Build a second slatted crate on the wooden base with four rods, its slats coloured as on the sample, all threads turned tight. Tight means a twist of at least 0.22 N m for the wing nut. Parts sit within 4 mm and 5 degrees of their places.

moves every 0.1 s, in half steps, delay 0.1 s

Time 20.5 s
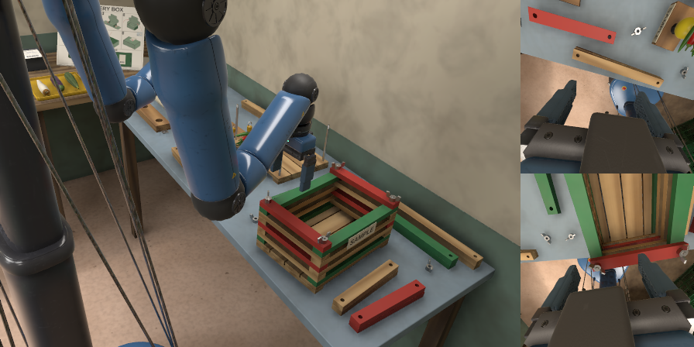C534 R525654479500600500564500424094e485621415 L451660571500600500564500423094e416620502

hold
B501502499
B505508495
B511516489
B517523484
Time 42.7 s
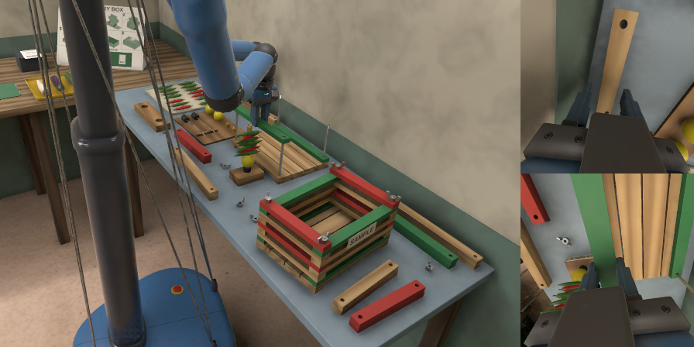C534 R507672587499600501582500557029e481613511 L510697679514598511424518438046e459610611

hold
R500498497
R498510499
R500516500
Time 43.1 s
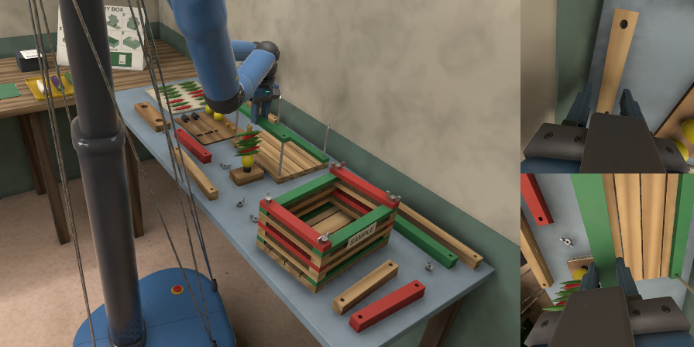C534 R507670587497600504582501557029e482613510 L510697679514598511424518438046e459610611

R500512500
hold
hold
hold
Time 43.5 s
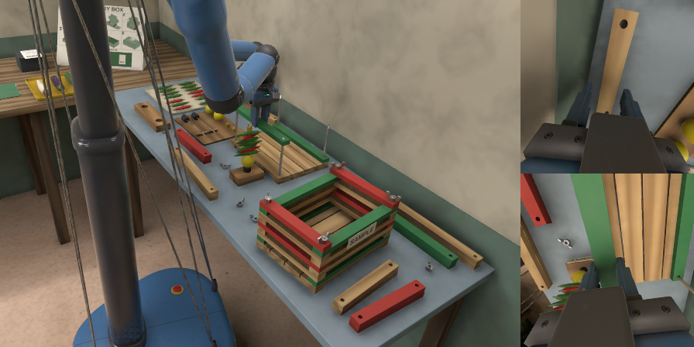C534 R507672587497600504582501557029e482613510 L510697679514598511424518438046e459610611

R500510500 L498504499
R500524500 L498512499
R500544500 L500524500
R500562500 L502530501
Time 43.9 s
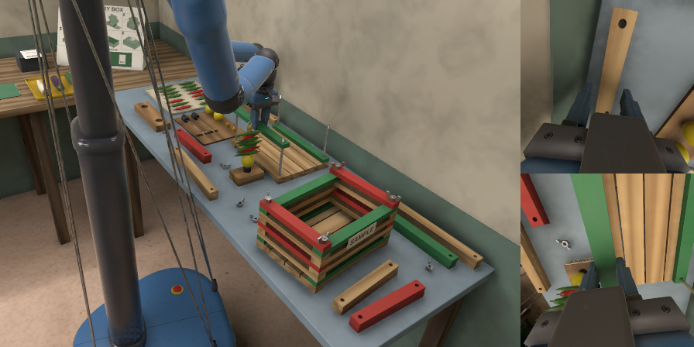C534 R507676587497600504582501557029e482613510 L510699679514598511424518438046e459610612

R500572500 L500524500
R500574500 L500516500500500500460
R500572500 L500508500500500500460
R498566499 L498504499500500500460
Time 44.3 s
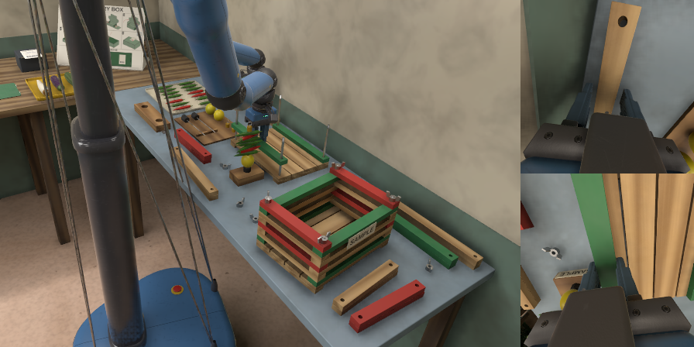C534 R507693587497600503582501557029e482612512 L510704679514598511424517438046e462607615

R498550499
R500530500501500498513 L500500500500500500468
R502514501
R500506500
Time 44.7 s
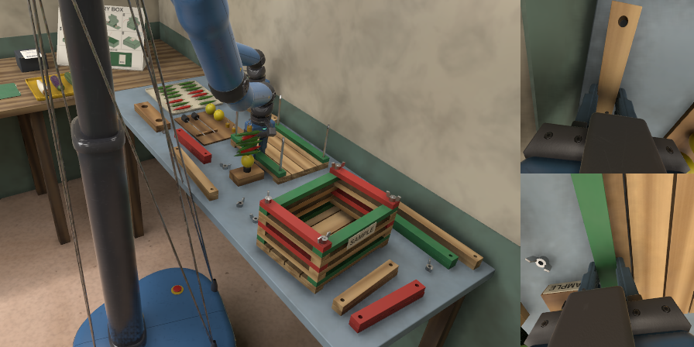C534 R507702587497600504582500557029e484609517 L510704679514598511424518438030e462606616

hold
hold
hold
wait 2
R500484500 L498488499
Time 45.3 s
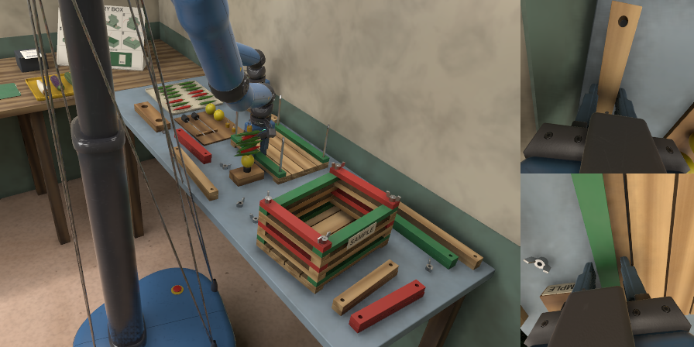C534 R507703587497600504582500557042e484609517 L510704679514598511424518438030e462606616

R500466500 L500470497500498500500
R500440500 L501448490500492500500
R498416499 L498428477500482500500
R498396499 L497416461500468500500
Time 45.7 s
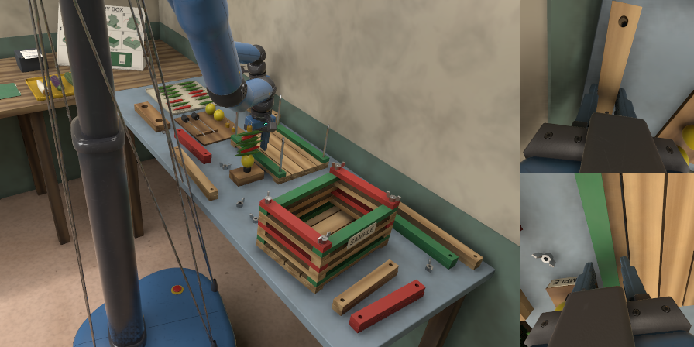C534 R507695587497600504582500557042e483611513 L510698678513598511426518436029e459610611

R500386497 L497410445500454500500
R501384496 L497410434500444500500
R505388491 L496414425499436502500
R514406472 L496422419497430500500
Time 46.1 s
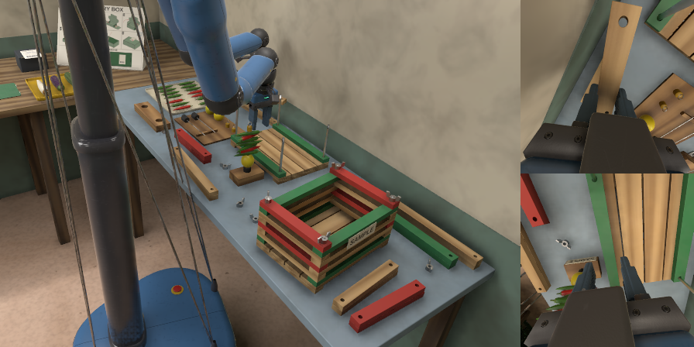C534 R507671586498600504582499557042e481614509 L510678667509598516450518415029e452618597

R526430449 L495434417498428499500
R538460422 L495452411500426500500
R548484402499500502500 L495470408499424502500
R552498389 L495488411499428502500
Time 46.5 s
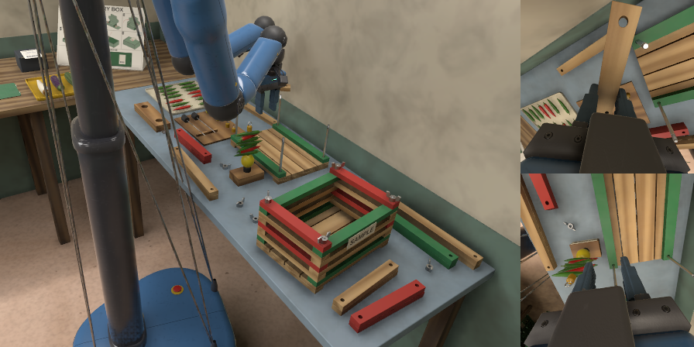C534 R513655576498600504582499557042e482616503 L509664648500598518502518402029e448621587

R554504386 L496502419499434502500
R556508387498502499500 L496510438498448499500
R556510387498506499500 L497514458498464499500
R554510386496514499500 L498514477499480502500
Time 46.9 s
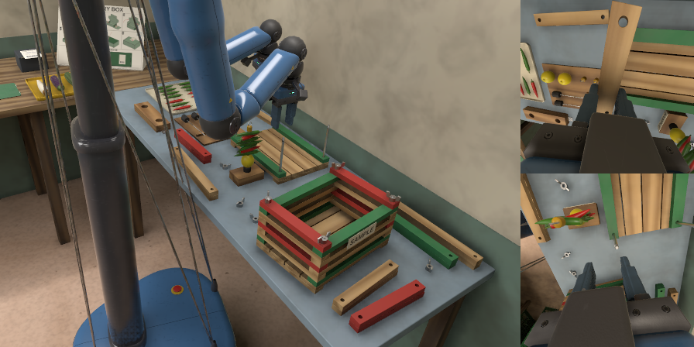C534 R525655551497600504583500556042e480621488 L508663631491598516548518414029e446622581

R554512386494524498500 L501510493
R557512385493536496500 L501506498
R557512382491546498500
R557512382490550496500
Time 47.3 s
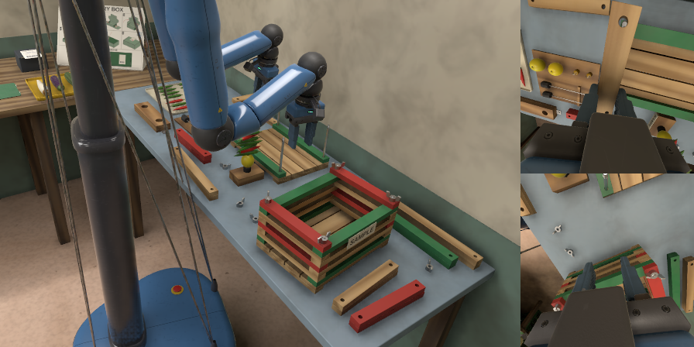C534 R537657526499600502591500540042e477623478 L507665628489598514555518419029e445622581

R557512382490552496500
R555510384489552498500
R555510384487552500500
R555512384489552501500
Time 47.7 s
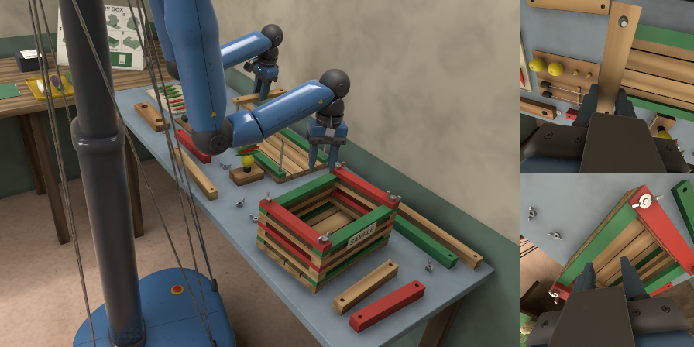C534 R549660500499600495600501503042e478623475 L507665628490598515555518419029e445622580

R554512383492552501500
R555510381490552502500
R554510383489552504500 L500498500
R553512384489552504500
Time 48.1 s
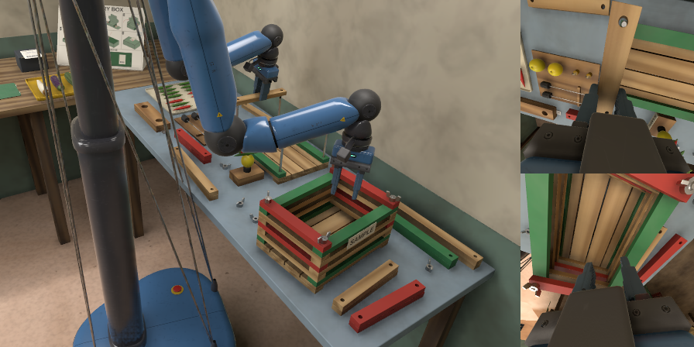C534 R561662474495599490593501464042e487621473 L507666628490598514555518419029e445622580

R552514389490550502500
R545528402492544503500
R534548421495536503500
R523574449496524502500
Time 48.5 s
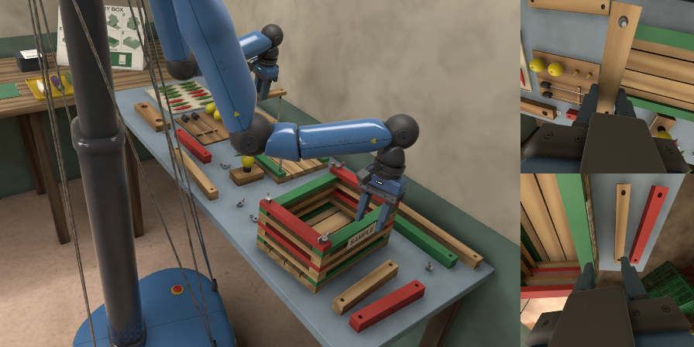C534 R572666451487598487574501432042e501617467 L508665628489598515555518419029e446622581

R514596472497512500500
R506602487
R503594497498502499500
R502570501
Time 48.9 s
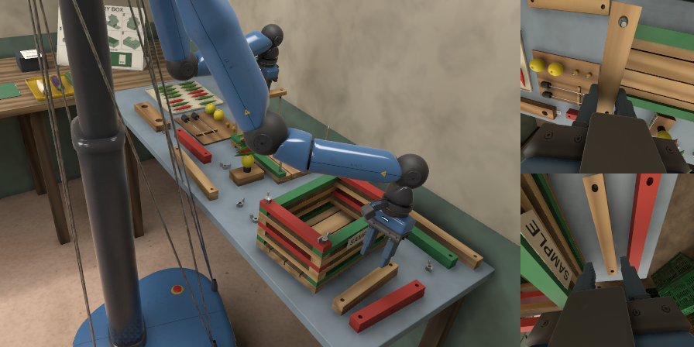C534 R575686443484598487565501424042e507614464 L508665628489598515555518419029e446622581

R500544503
R500522500
hold
hold
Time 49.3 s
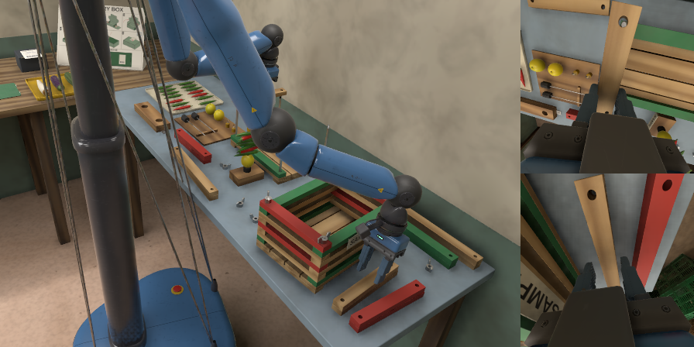C534 R576697443484598486565500424042e511612463 L508665628489598515555518419029e446622581

hold
L498500499
L497500497
L498502499
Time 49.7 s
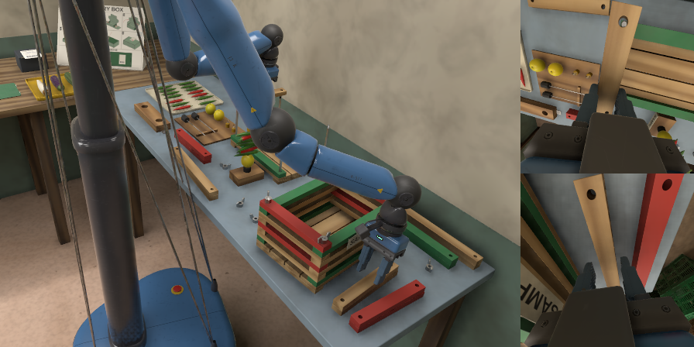C534 R576697443484598486565500424042e511612463 L507665628489598515555518419029e445622580

L500504500
L500512500
L498520499
L497524500
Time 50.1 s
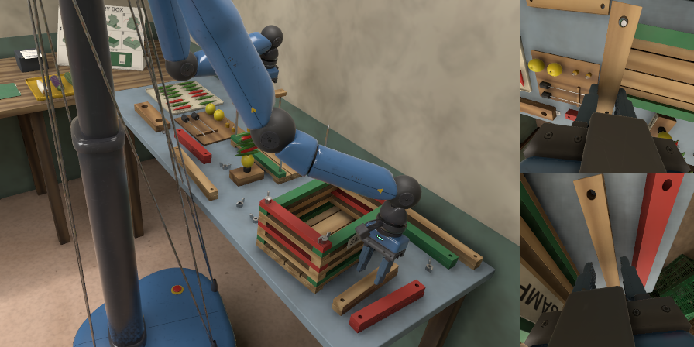C534 R576697443484598486565500424042e511612463 L507667628490598514555518419029e445622580

L499520502
L499512502
hold
hold
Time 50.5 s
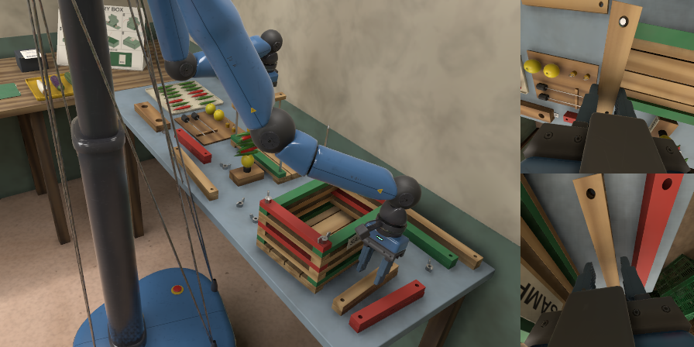C534 R575697443484598486565500424042e511612463 L507670628490598515555518419029e445622580

hold
L497506500497500497500
L497502500494500495500
L499494502490500494500
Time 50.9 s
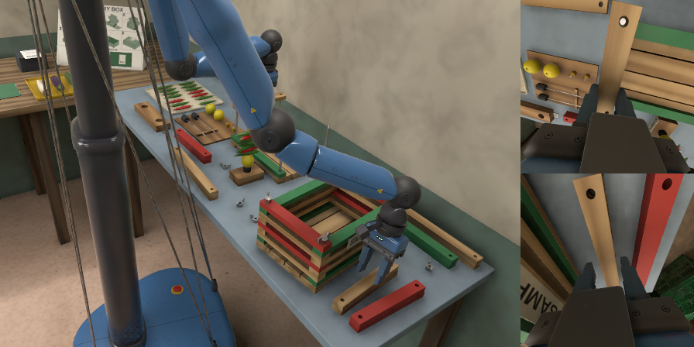C534 R576697443484598486565500424042e511612463 L507670628490599514556517419029e445622580

L500486500488500492500
L498480499488500492500
L498480499488500492500
L500486500490500494500
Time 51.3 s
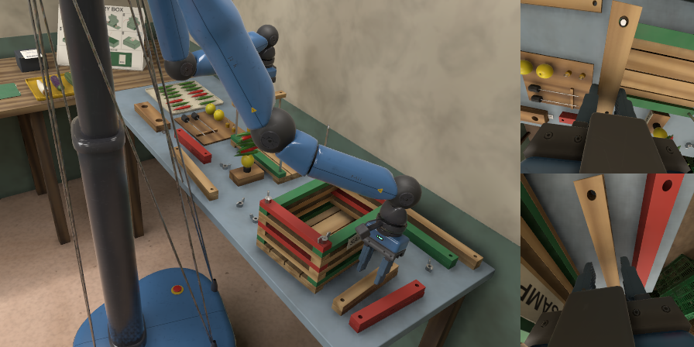C534 R576697443484598486565500424042e511612463 L507668628496600505556507417029e444622581

L500490500493500496500
L500494500
hold
hold
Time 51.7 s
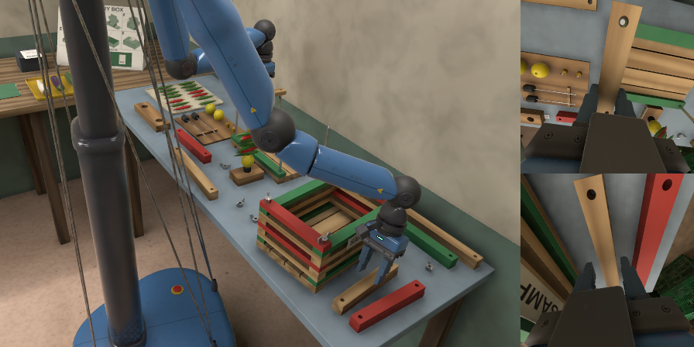C534 R576697443484598486565500424042e511612463 L507665628499600500556500417029e444622582

L500502500
L502506501501500498500
L502514501
L498520499
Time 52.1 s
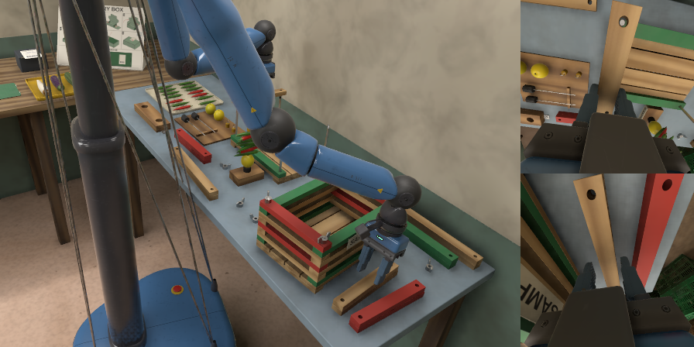C534 R576697443484598486565500424042e511612463 L507666628500600500556500417029e444622582

L498522499
L500520500
L500512500
hold
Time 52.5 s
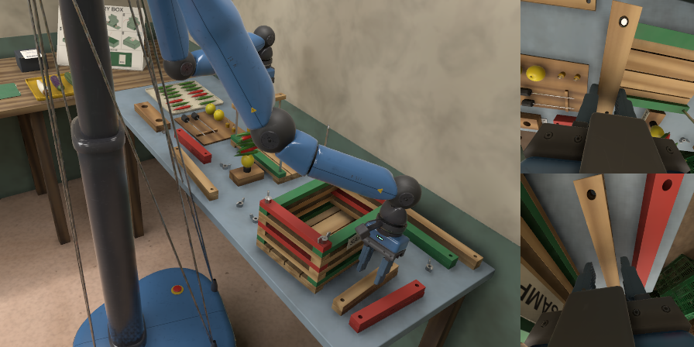C534 R576697443484598486565500424042e511612463 L508671628500600500556500417029e444622581

hold
hold
R500506500 L500508500
R500514500 L500522500
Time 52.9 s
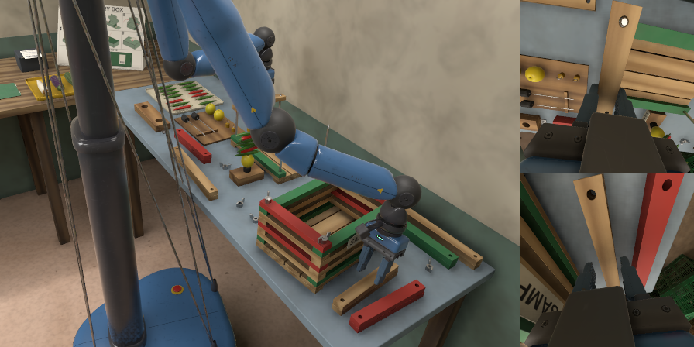C534 R576697443484598486565500424042e511612463 L508671628500600500556500417029e443622581

R499522502 L500540500
R500528500 L500554500
R500524500 L500562500
R500516500500500500460 L500564500
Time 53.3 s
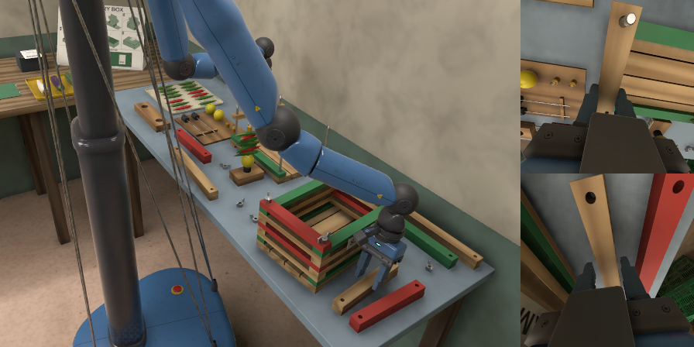C534 R576702443484598486565500424042e513611463 L508682628500600500556500417029e443622581

R500510500500500500460 L500562500
R500504500500500500460 L498558499
L498542499
R500500500500500500470 L500526500500500500513
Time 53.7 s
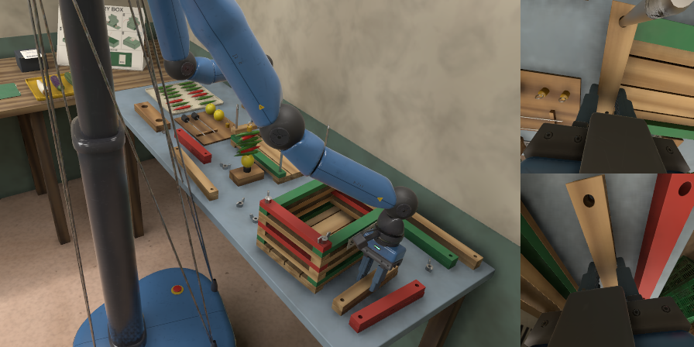C534 R576704443484598486565500424029e515609463 L507695628500600500556500417029e444622582

L500512500
L500504500
hold
hold
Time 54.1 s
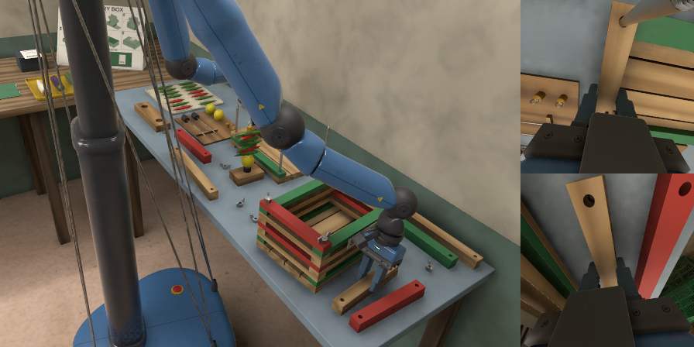C534 R576704443484598486565500424029e516609463 L507698628500600500556500417039e445622582

hold
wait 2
R498486499 L500488500
R497470497500502500500 L500472500
R492452488500510500500 L498448499
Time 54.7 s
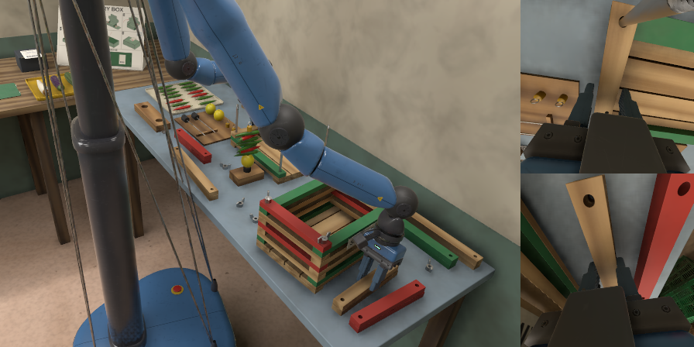C534 R576703443484598486565500424029e514610463 L508697628500600500556500417042e444622582

R482440471500520500500 L498428499
R471436451500534500500 L497410500
R460438431500548500500 L498400499
R453448414502558501500 L500406500
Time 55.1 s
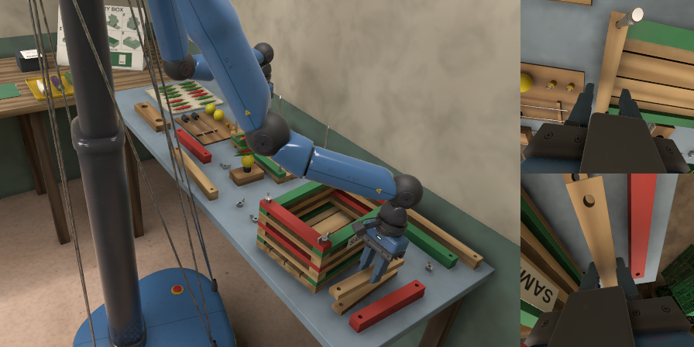C534 R572691437483598489552500415029e507614461 L507682628500600500556500417042e443622581

R448454404500566503500 L500418500
R446456403499568502500 L500442500
R445456405499568502500 L500466500
R445456405499568502500 L500484500
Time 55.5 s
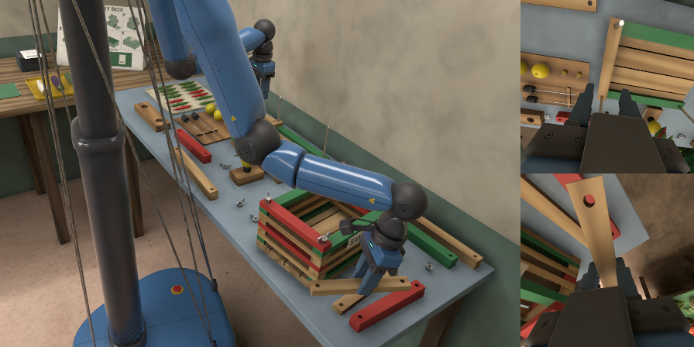C534 R561680416479598499506500400029e502615453 L507664628500600500556500417042e444622582

R448456404500568500500
R448456404500568500500
R449456406499566502500
R456460414499558502500
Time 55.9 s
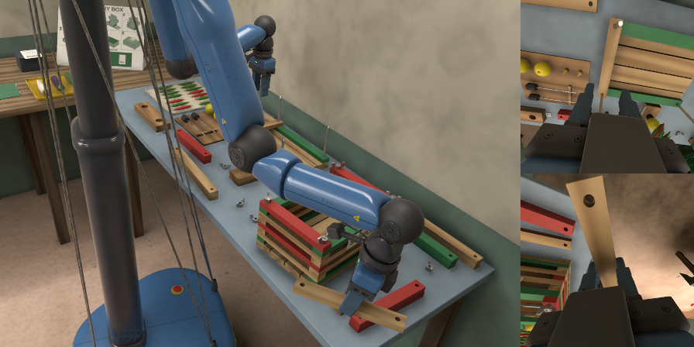C534 R549670395482598510454501411029e500612442 L507662628500600500556500417042e445622582

R462468428500550500500
R472476450500536500500
R484484470499522502500
R493492486499510502500
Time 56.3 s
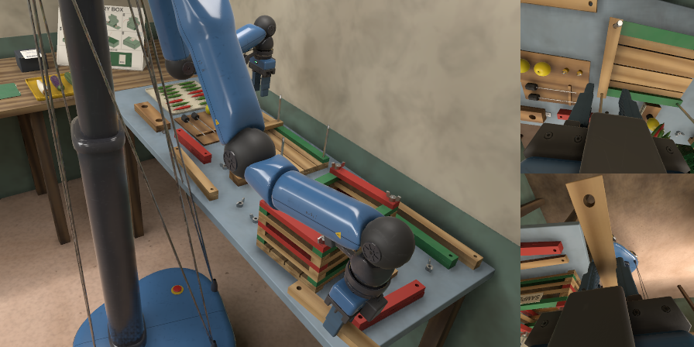C534 R541663379487598516424501435029e499608432 L507662628500600500556500417042e445622582

hold
hold
hold
B499499501
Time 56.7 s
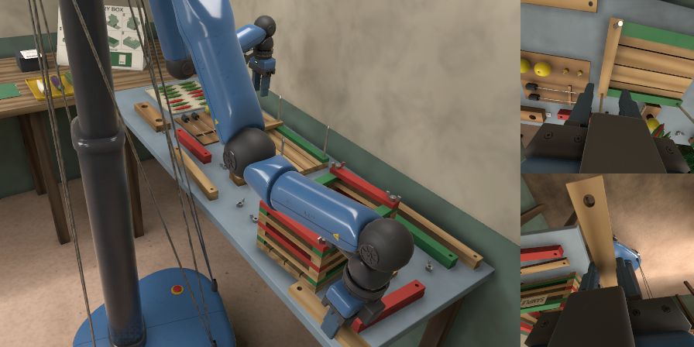C534 R540662377487598516421500439029e499608430 L507662628500600500556500417042e445622582

B499497506
B499494516
R500500500 B499490527
B499486538
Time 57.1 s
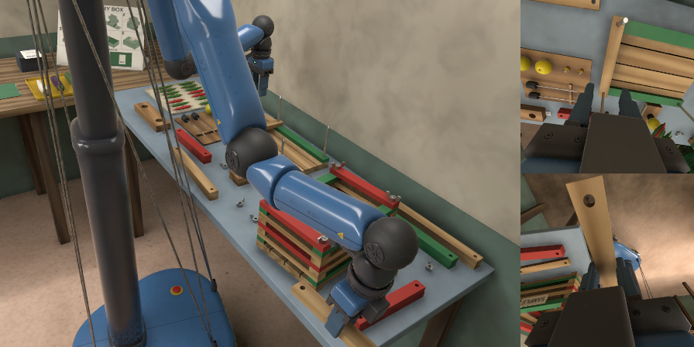C534 R543662378487598516422500437029e501608431 L505662628500600500558500419042e443622581

B499482548
B498479557
B498477564
B498476569
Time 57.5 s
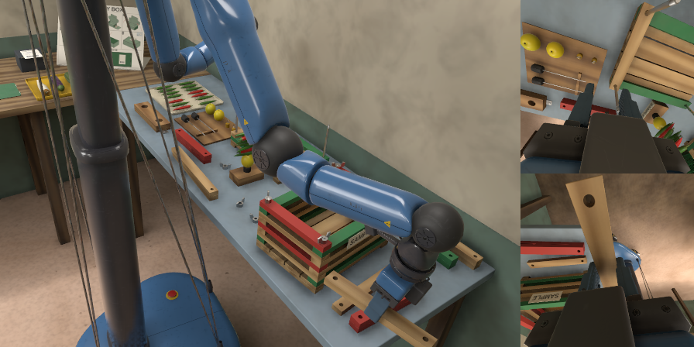C534 R564662389484598514432500426029e514608434 L490662630500600500569500428042e436622575

B498474573
B498473575
B498472576
B498473574
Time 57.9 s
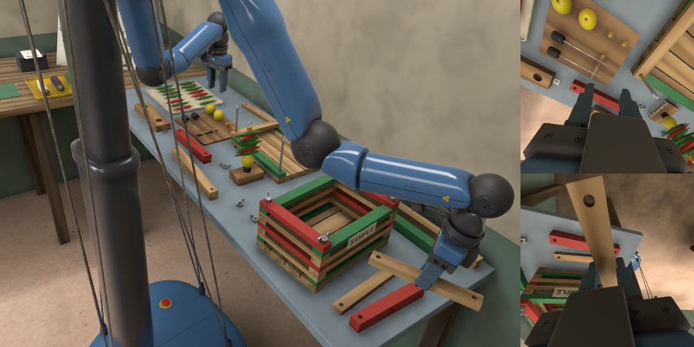C534 R592662411482598510451500413029e533608444 L466662630500600500584500445042e426622564

B498474571
B499476567
L499500502 B499479560
B498482553
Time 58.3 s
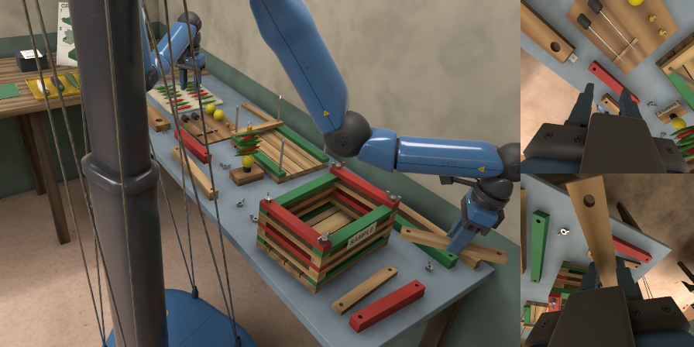C534 R615662438480598506471500404029e550608458 L443662623500600500594500465042e419622550

B498485544
B499488534
B499492522
B499496511
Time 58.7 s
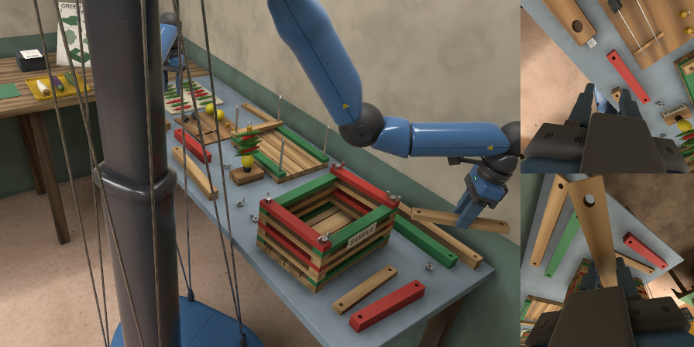C534 R626662458479598503485499401029e559608468 L430662618500600500598500479042e416622541

hold
hold
hold
hold
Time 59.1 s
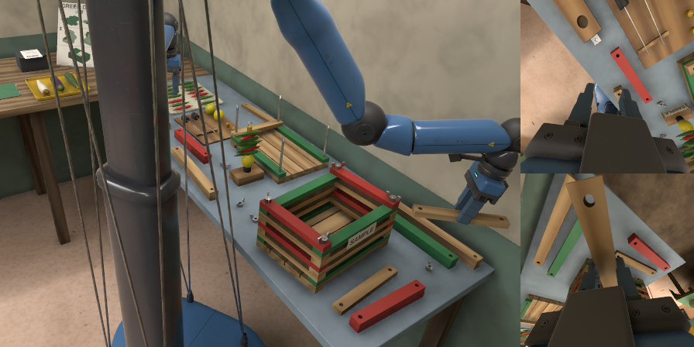C534 R627662460479598502487500401029e560608470 L428662616500600500598500481042e415622540

hold
hold
R502498513500504500500 L505506488500496500500
R504498532500510500500 L511514475500490500500
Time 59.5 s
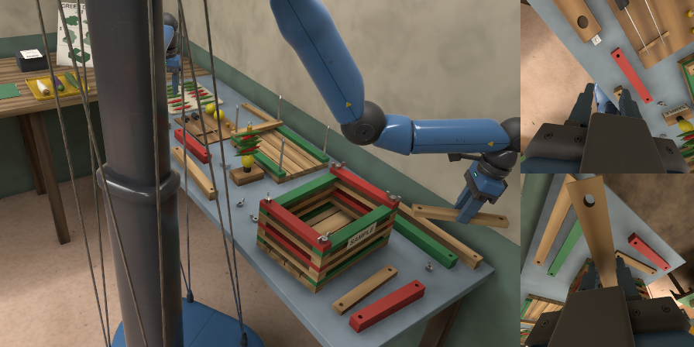C534 R627662461479598502487500401029e560608470 L428662616500600500598500481042e415622540

R506496558500520500500 L521526455500482500500
R506496582500528500500 L531536434500476500500
R496502600500530500500 L539544418500470500500
R482506606500530500500 L545550409500466500500
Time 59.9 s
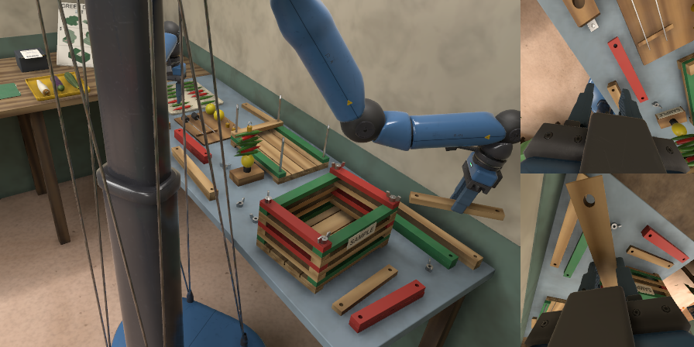C534 R628661473480598505473499404029e560608474 L433667607499600500600501493042e414623531

R461508603501526498500 L544554403501464498500
R442512598503520500500 L545554402501462498500
R427512593502514501500 L545554402498462499500
R419510591502510501500 L544554403498464499500
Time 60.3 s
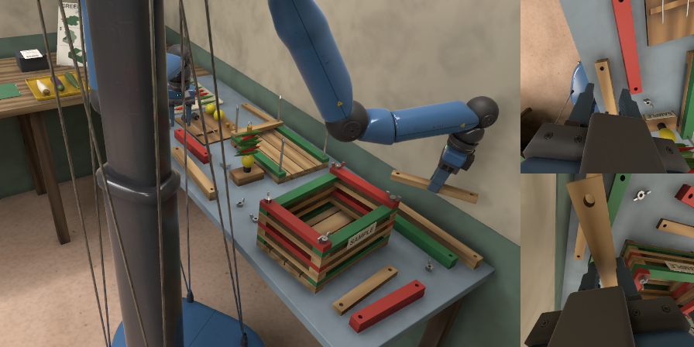C534 R620664496482598509454500411029e551613481 L443679586499600500598501521042e408623514

R417508590 L542554412500466497500
R418506588500502500500 L538552422500470497500
R420504589500498500500 L530544438498478499500
R420502592502496501500 L520536459498484499500
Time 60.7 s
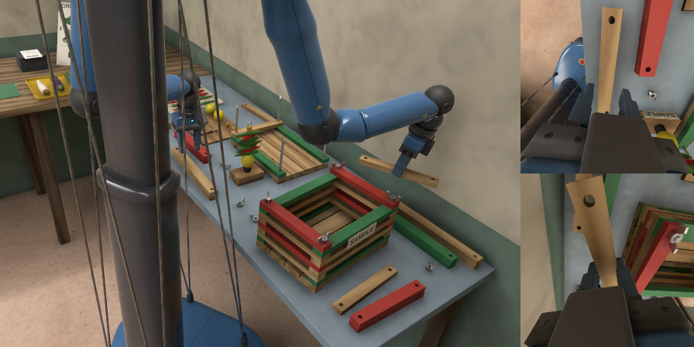C534 R602665516482598510450499413029e537619485 L452691566499600500589500546042e398621509

R423498595502492501500 L511524481
R426496595502486501500 L504514493
R426494595502480501500 L501506498
R426492595502476501500 L500502500500500500500
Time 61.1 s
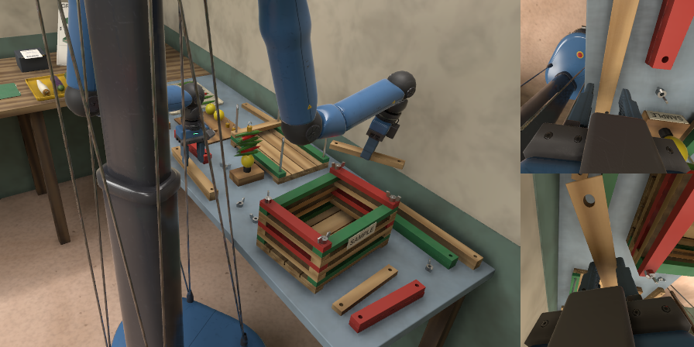C534 R584665537481598508456499410029e529620489 L455697560500600500586500552042e396621510

R427490596502468501500
R427492596502460501500
R429492594502450501500
R430494587502438501500
